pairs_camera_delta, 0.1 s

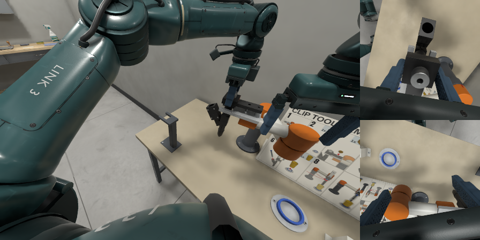R 254 30 265, 0 76 65, -97 -17 19, 110. L 179 -75 419, 0 75 67, 56 -55 62, 52. Base. Head 15 41. Camera 566, 0 -76 -65

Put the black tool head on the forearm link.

R: position x=+0 y=+0 z=-1 | L: position x=+0 y=+9 z=+7 rotation rx=+0.1 ry=+0.0 rz=+0.0 grip=-10 | base forward=+0 left=+0 turn_left=+0.0
